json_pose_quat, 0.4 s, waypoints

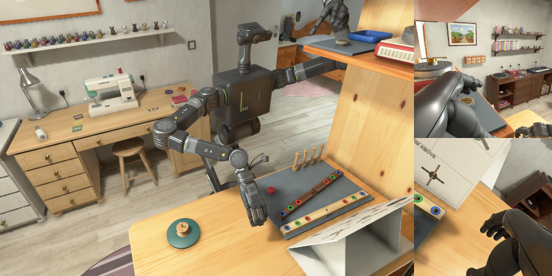R 522 -314 112, 0 0 -100, 99 -11 0, 64, tips 15 7 124, 21 86 126, 4 87 125, -12 87 122, -28 93 108. L 333 114 679, 14 -74 -65, -88 21 -43, 96, tips 15 12 123, 21 -106 124, 4 -106 125, -13 -107 122, -28 -104 102. Base. Camera 968 -710 848, -75 37 -55, 48 88 -7
{"right": {"position": [0.522, -0.314, 0.112], "rotation": [0.001, 0.745, 0.667, 0.000], "gripper": 0.064, "thumb": [0.015, 0.007, 0.124], "index": [0.021, 0.086, 0.126], "middle": [0.004, 0.087, 0.125], "ring": [-0.012, 0.087, 0.122], "little": [-0.028, 0.093, 0.108]}, "left": {"position": [0.333, 0.114, 0.679], "rotation": [0.158, 0.499, -0.760, 0.385], "gripper": 0.096, "thumb": [0.015, 0.012, 0.123], "index": [0.021, -0.106, 0.124], "middle": [0.004, -0.106, 0.125], "ring": [-0.013, -0.107, 0.122], "little": [-0.028, -0.104, 0.102]}, "base": [0.000, 0.000, 0.000]}

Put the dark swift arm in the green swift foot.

{"right": {"position": [0.518, -0.195, 0.096], "rotation": [0.001, 0.705, 0.709, -0.001], "gripper": 0.051, "thumb": [0.016, 0.019, 0.124], "index": [0.021, 0.079, 0.126], "middle": [0.004, 0.081, 0.125], "ring": [-0.012, 0.082, 0.122], "little": [-0.027, 0.084, 0.109]}, "left": {"position": [0.333, 0.114, 0.680], "rotation": [0.158, 0.498, -0.760, 0.386]}}
